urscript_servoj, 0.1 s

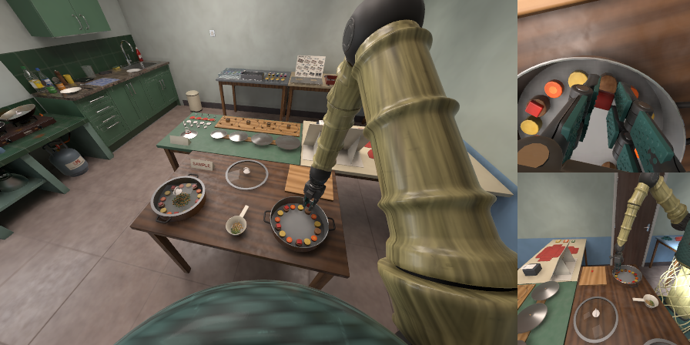R joints 126 1 -7 114 22 -13 19, 643 -285 80, 0 0 -100, -71 -71 0, 20. Torso joints 750. Camera 131 -4 803, 72 -3 -69, -4 -100 0
servoj([2.1925, 0.0154, -0.1157, 1.9893, 0.3775, -0.2225, 0.3364])
rq_move(210)
set_torso([0.750])

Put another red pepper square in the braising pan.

servoj([2.1408, 0.0328, -0.1084, 1.9702, 0.3767, -0.1919, 0.3312])
rq_move(216)
